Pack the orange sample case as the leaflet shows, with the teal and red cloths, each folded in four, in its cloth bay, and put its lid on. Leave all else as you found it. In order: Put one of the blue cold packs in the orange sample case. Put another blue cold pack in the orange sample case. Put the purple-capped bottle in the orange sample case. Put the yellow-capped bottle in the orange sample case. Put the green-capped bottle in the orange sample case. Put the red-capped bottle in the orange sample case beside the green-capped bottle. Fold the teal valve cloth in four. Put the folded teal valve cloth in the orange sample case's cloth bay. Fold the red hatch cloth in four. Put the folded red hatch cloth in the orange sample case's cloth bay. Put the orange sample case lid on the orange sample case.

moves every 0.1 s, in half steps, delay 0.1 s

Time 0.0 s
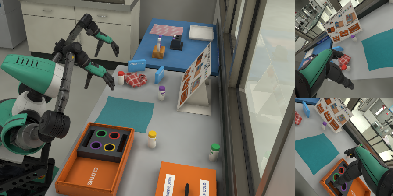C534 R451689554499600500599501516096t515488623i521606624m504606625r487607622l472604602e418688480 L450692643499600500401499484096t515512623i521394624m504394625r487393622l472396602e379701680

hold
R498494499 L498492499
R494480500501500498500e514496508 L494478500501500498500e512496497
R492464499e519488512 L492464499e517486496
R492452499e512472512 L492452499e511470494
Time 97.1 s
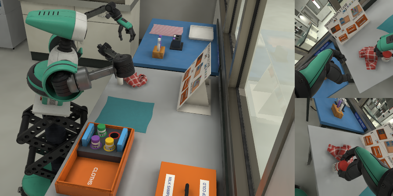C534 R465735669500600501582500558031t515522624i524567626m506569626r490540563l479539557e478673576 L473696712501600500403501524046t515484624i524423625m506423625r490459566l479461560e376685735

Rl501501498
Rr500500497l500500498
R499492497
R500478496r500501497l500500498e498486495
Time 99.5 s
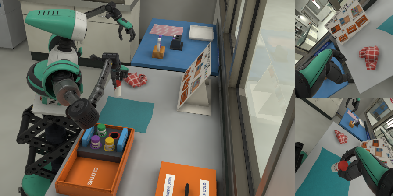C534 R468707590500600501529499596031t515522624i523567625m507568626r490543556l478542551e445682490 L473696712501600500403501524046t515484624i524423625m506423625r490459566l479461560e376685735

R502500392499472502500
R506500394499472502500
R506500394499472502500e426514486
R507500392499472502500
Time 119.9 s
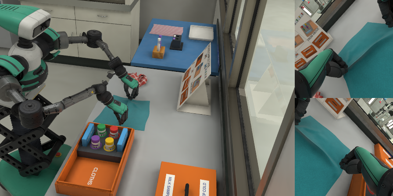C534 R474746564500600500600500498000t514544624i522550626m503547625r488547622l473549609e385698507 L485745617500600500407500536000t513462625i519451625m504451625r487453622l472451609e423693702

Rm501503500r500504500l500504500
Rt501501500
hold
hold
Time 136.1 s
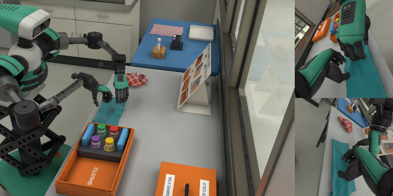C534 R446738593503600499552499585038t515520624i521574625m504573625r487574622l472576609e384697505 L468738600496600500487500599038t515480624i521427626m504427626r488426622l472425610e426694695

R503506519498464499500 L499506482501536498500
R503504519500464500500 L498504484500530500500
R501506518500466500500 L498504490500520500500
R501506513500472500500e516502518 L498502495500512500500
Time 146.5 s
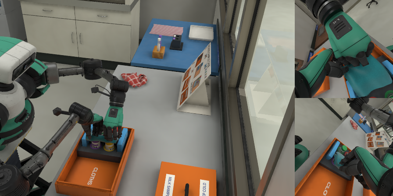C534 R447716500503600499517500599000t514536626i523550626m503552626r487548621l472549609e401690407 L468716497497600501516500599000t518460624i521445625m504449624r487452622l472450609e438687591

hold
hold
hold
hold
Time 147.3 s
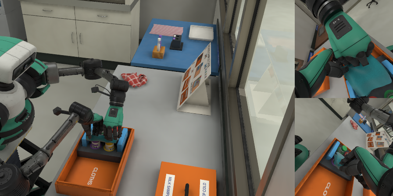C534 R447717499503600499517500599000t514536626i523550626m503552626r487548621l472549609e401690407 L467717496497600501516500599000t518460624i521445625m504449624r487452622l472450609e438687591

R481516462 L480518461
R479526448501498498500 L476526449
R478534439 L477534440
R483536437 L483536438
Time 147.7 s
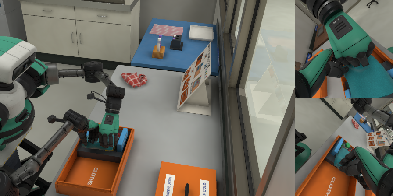C534 R443721491504600500516500599000t515536626i523550626m503552626r487548621l472549609e395692402 L463721488497600501516500599000t518460624i521445625m504449624r487452622l472450609e439688587

R489538439 L486538440e508508456
R491540444 L491540444e505508457
R491542450 L493540449e504512460
R492542453 L493542456
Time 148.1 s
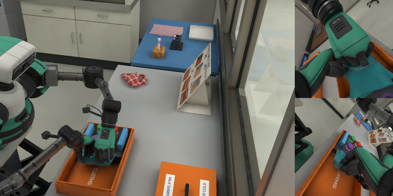C534 R440731477504600500516500599000t515536626i523550626m503552626r487548621l472549609e380695394 L460731474496600501516499599000t518460624i521445625m504449624r487452622l472450609e441691575

R494540458 L493542460
R494538463 L494540463
R494538467 L494538467
R495536472 L495536472
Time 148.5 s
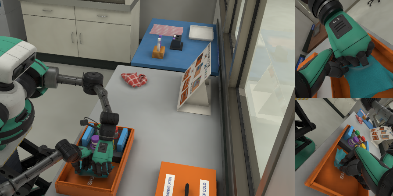C534 R439739469504600500516500599000t515536626i523550626m503552626r487548621l472549609e373697391 L459740466496600501516500599000t518460624i521445625m504449624r487452622l472450609e441695568

R497532477 L496530479
R498528484 L498526484
R498520490 L498520488
R499512493 L499512493
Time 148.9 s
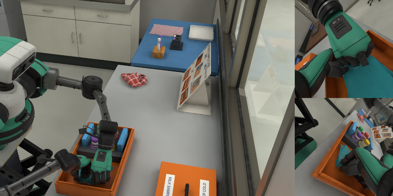C534 R438745465504600500516500599000t514536626i523550626m503552626r487548621l472549609e370697390 L458745462496600501516500599000t518460624i521445625m504449624r487452622l472450609e441698565

hold
R500502500
hold
L500500500
hold
Rt502518493i498491496m501495497r500502501l500502500 Lt499487495i500506497m500501499r500498500l500498501
Rt501506497i499502500m500504499r500508501l499509501 Lt498498498i500498499m500494500r499490501l499492501
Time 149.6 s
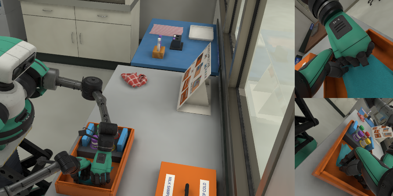C534 R438746465504600499516500599000t514536626i523550626m503552626r487548621l472549609e369698390 L458746461497600501516500599000t518460624i521445625m504449625r487452622l472450609e441698564

Rt501495499i499512500m500510500r500518502l500516501 Lt497509500i500491500m500489500r500486500l500486500
Rt501492500i499514500m500511500r500512500l501512500 Lt497512501i500490501m500488501l501485499
Rt501490500i499514499m500510499r501507499l501509499 Lt498512501i500491501m500490501r501493499
Rt500495500i499506500m500505499r500504499l501505499 Lt499506500i500497500m500495500r500494500
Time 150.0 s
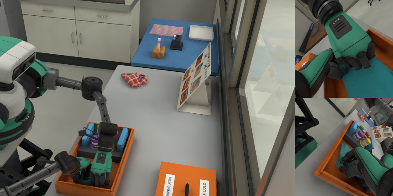C534 R438746465504600499516500599016t515531625i521562626m504562626r487562622l472564610e369698390 L458746461497600501516500599017t515469624i521436625m504437625r487439622l472435609e441699564

Lt500502500m500499500r500496500
Ri500499500
R498490499r500501500 L500490500
R498476499 L500476500
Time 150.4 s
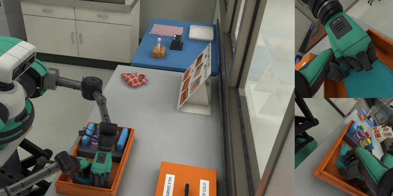C534 R438746465504600499516500599023t515528624i521565625m504566625r487566622l473568609e369698390 L458746461497600501516500599023t515472624i521435625m504435625r488434622l473432609e441698564

R500452500e503482499 L499454502e504472502
R500430500500502500500t500499500i500502500m500501500r500502500l500502500e503476497 L499432502500498500500t500501500i500499500m500498500r500499500l500498500
R498426495502508501500t500493500i500507500m500507500r500507500l500507500 L500426506500492500500t500506500i500493500m500493500r500493500l500493500
R496434490501514503500i500508500m500508500r500508500l500508500 L499432513500486500500t500507500i500492500m500492500r500492500l500492500
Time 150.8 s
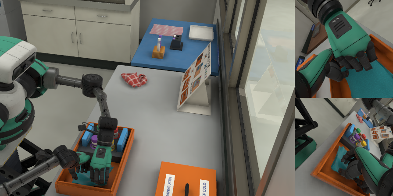C534 R438737464504600499516500599023t515528624i521566625m504566625r487566622l473568609e370694390 L458737461497600501516500599023t515472624i521434625m504434625r488434622l473432609e441693564

R497446481501522503500t500494500 L503444519501478498500
R495460476501528503500i500502500 L502460525501472498500
R494468474501532503500t500499500 L503470529501468498500
R495472472501534503500 L503472529498466499500e496468540
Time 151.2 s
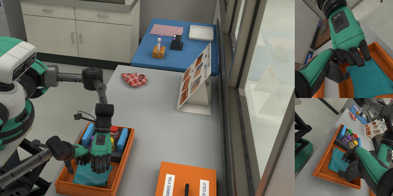C534 R437724460502600500534499594038t515520624i521573625m504574625r487574622l473576609e363690388 L459724466498600500497500600038t515479624i521427625m504427625r488426622l473424609e442686572

R495472470501536503500 L505472528498466499500
R495472470501536503500 L505472530501466498500
R495476472499534502500 L504474528501468498500
R496476474500530500500 L502474525501470498500
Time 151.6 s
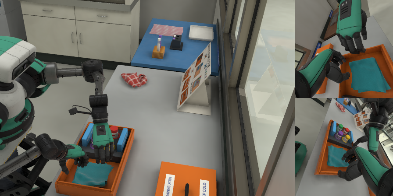C534 R436719454500600500558500582038t515520624i521573625m504574625r487574622l473576609e355687387 L460719472499600499472500596038t515479624i521427625m504427625r488426622l473424609e440680579

R497480481502524501500 L502482520501476498500
R499486487501516503500 L503486514500484500500
R499492493499508502500 L501494507500492500500
hold
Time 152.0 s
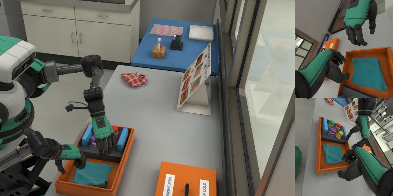C534 R436715450500600501569500572038t515520624i521573625m504574625r487574622l473576609e352686387 L461715476500600499458501591038t515479624i521427625m504427625r488426622l473424609e440677582

hold
hold
R504498502502504501500t500499500i500501500m500501500r500501500l500501500 L499498508500494500500t500499500r500501500l500501500
R508496506506506502500 L497498516500488500500i500501500m500501500
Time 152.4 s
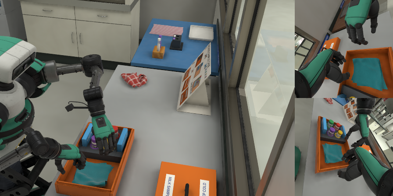C534 R436715450499600500570500571039t515520624i521573625m504574625r487574622l473576609e352686387 L461715476500600499457501590038t515479624i521427625m504427625r488426622l473424609e440677582

R518494510512510507500 L498500530500480500500
R525490513515516511500 L499502539500472500500
R530488517519520512500 L498502545500466500500e489482532
R532488518521522513500 L499502549502464501500
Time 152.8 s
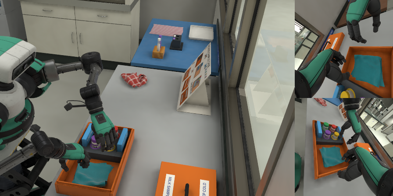C534 R441713453493599512578498563040t515519624i521574625m504575625r487575622l473577609e358687387 L461715484501600499439501579036t515478624i521427625m504427625r488427622l473425609e438675589

R532488518521522513500 L498500551501464503500
R532486518521522513500 L497500549500464500500
R532488518521522513500 L497502549500464500500
R532490516521522513500 L498502551502464501500
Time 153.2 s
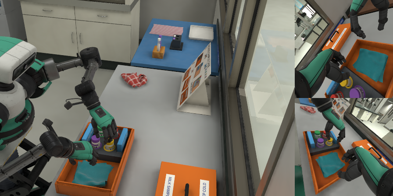C534 R447710457487595527586498550040t515519624i521574625m504575625r487575622l473577609e363688388 L460716494501600499422501563036t515478624i521427625m504427625r488427622l473425609e436673594

R531490515519520510500 L498502551502464501500
R526490515518518510500e519498506 L499500549500464500500
R519492512514514508500e512496503 L497500549500464500500
R512494507508508506500 L497500549502466501500
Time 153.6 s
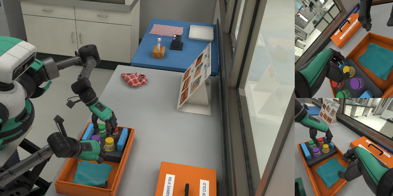C534 R453708461484589543593500537040t515519624i521574625m504575625r487575622l473577609e369689389 L460716506501600499407501536036t515478624i521427625m504427625r488427622l473425609e432672601

L497504549502466501500e489492515
L499500549502464501500
L499502549502464501500
L497502549500464500500
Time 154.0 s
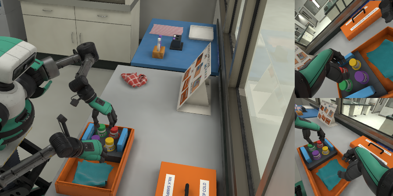C534 R454708461483588544594500535040t515519624i521574625m504575625r487575622l473577609e369689389 L460716516500600500401500511036t515478624i521427625m504427625r488427622l473425609e430671605

L498506551500468500500
L499510549502474501500
L499512539502484501500
L497510527500492500500
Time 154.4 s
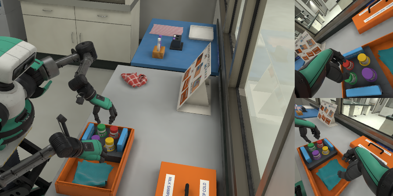C534 R454708461483588544594500535040t515519624i521574625m504575625r487575622l473577609e369689389 L459718526501600500400501492036t515478624i521427625m504427625r488427622l473425609e428672609

L498506514
hold
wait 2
B500501500
B500505500
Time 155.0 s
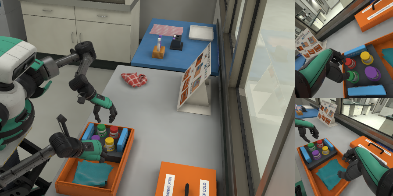C534 R454708461483588544594500535040t515519624i521574625m504575625r487575622l473577609e369689389 L459719528501600500400501490036t515478624i521427625m504427625r488427622l473425609e426673612

B499510500
B498515500
B498520500
L498500504 B498526500
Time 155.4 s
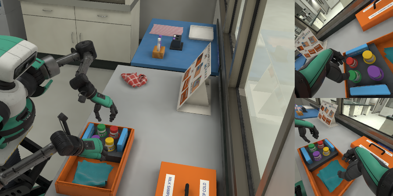C534 R454708466483588544594500535040t515519624i521574625m504575625r487575622l473577609e370689395 L460719533501600500400501490036t515478624i521427625m504427625r488427622l473425609e427673618

B497531500
B497535500
B496539501
B496544501
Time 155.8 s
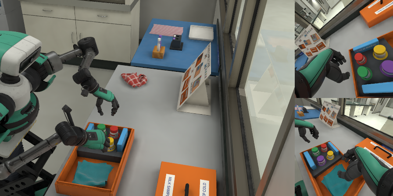C534 R455708480483588544594500535040t515519624i521574625m504575625r487575622l473577609e371689410 L461719547501600500400501490036t515478624i521427625m504427625r488427622l473425609e428673633

B496548500
B495551500
B494555500
B495558500
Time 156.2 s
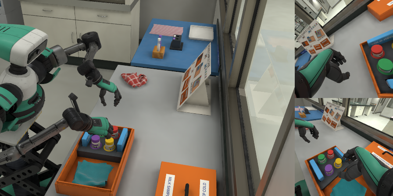C534 R457708501483588544593500536040t515519624i521574625m504575625r487575622l473577609e372689432 L462719568500600500400500490036t515478624i521427625m504427625r488427622l473425609e429673655

B495560500
B494562501
B494564500
B494565500
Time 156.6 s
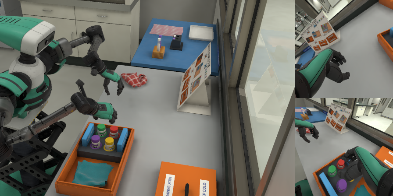C534 R459708527483588544593500536040t515519624i521574625m504575625r487575622l473577609e375689458 L464719594501600500401500490036t515478624i521427625m504427625r488427622l473425609e431673681

B494565500
B494566501
R500500500 B494566501
B494566500
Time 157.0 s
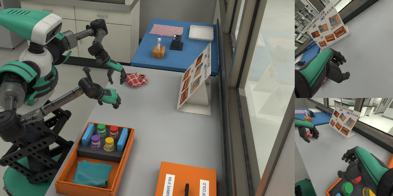C534 R460708552483588544593500536040t515519624i521574625m504575625r487575622l473577609e376689479 L466719619501600500401501490036t515478624i521427625m504427625r488427622l473425609e433673702

B494564500
B494563500
B494561501
B495559500
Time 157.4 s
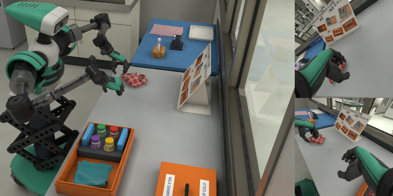C534 R463708583483588544593500536040t515519624i521574625m504575625r487575622l473577609e379689514 L468719650501600500401501490036t515478624i521427625m504427625r488427622l473425609e435673737

B495556500
B495554500
B495550501
B496546500
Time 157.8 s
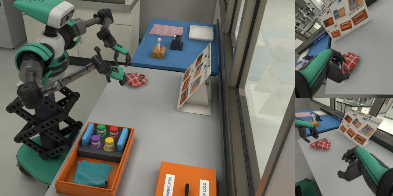C534 R464708607483588544593500536040t515519624i521574625m504575625r487575622l473577609e380689537 L470719674501600500401500490036t515478624i521427625m504427625r488427622l473425609e436673760

B496542500
B496538500
B497533501
B498529500
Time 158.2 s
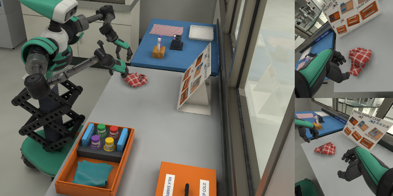C534 R466708625483588544593500536040t515519624i521574625m504575625r487575622l473577609e382689554 L471719692501600500401500490036t515478624i521427625m504427625r488427622l473425609e437673777

B498524500
B498518500
B498513500
B499508500
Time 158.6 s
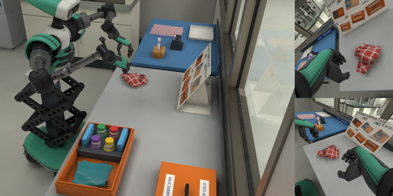C534 R466708635483588544593500536040t515519624i521574625m504575625r487575622l473577609e382689562 L471719701501600499401500490036t515478624i521427625m504427625r488427622l473425609e438673785

hold
hold
hold
hold
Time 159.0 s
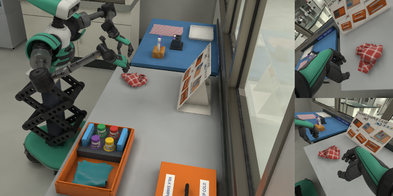C534 R466708635483588544593500536040t515519624i521574625m504575625r487575622l473577609e382689563 L471719702501600500401501490036t515478624i521427625m504427625r488427622l473425609e438673786

hold
L503514499500504500500t500501500
L507534494500510500500
L513556490500518500500
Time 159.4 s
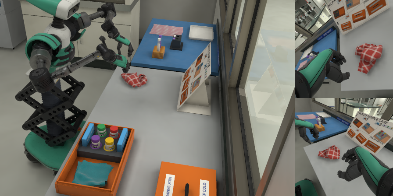C534 R466708636483588544593500536040t515519624i521574625m504575625r487575622l473577609e382689563 L472721702500600500400500492036t515479624i521427625m504427625r488427622l473425609e438675786

L515570489500524500500
L517578490500526500500
L515576489500524500500e500528506
L514568488500516500500e504522495
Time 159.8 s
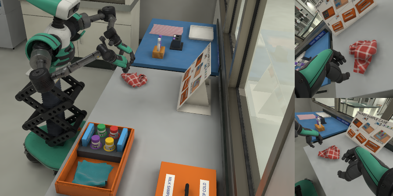C534 R466708635483588544593500536040t515519624i521574625m504575625r487575622l473577609e382689563 L475736700500600500400500509037t515479624i521427625m504428625r488427622l473425609e438682787

L509558489498510499500e506520492
L504546486
L500534485
L499516478
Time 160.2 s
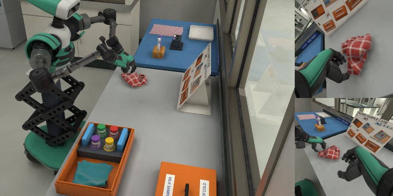C534 R466708635483588544593500536040t515519624i521574625m504575625r487575622l473577609e382689563 L476748697500600500401500515037t515479624i521427625m504428625r488427622l473425609e440686785

L498508475
L496502479
L497500486
L499498493
